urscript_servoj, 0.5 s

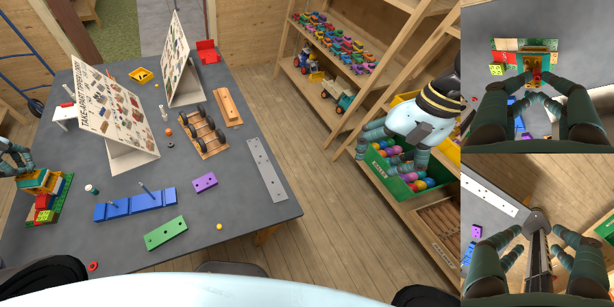R joints 108 78 -93 124 -74 100 -10, 363 -290 1127, -7 4 -100, -54 -84 0, 46, tips 19 -31 131, 19 31 131, -19 31 131, -19 -31 131. L joints 53 81 -66 50 -82 80 -21, 370 665 948, 0 -9 -100, 98 21 -2, 10, tips 19 13 131, 19 -13 131, -19 -6 128, -19 5 128. Torso joints 779. Base. Head 4 56. Camera 124 6 1467, 56 4 -83, 7 -100 0
servoj([1.8845, 1.3642, -1.6306, 2.1645, -1.2984, 1.7512, -0.1714]) # right
rq_move(150) # right
set_thumb([0.019, -0.031, 0.131]) # right
set_index([0.019, 0.031, 0.131]) # right
set_middle([-0.019, 0.031, 0.131]) # right
set_ring([-0.019, -0.031, 0.131]) # right
servoj([0.9272, 1.4129, -1.1480, 0.8798, -1.4258, 1.3914, -0.3644]) # left
rq_move(233) # left
set_thumb([0.019, 0.013, 0.131]) # left
set_index([0.019, -0.013, 0.131]) # left
set_middle([-0.019, -0.006, 0.128]) # left
set_ring([-0.019, 0.005, 0.128]) # left
set_torso([0.779])
set_base([0.000, 0.000, 0.0000])
set_head([0.0719, 0.9781])

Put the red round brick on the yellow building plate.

set_ring([-0.019, -0.031, 0.130]) # right
servoj([0.9266, 1.4095, -1.1473, 0.8714, -1.4259, 1.3909, -0.3698]) # left
rq_move(255) # left
set_thumb([0.019, -0.001, 0.125]) # left
set_index([0.019, 0.010, 0.119]) # left
set_middle([-0.019, 0.008, 0.121]) # left
set_ring([-0.019, -0.009, 0.120]) # left
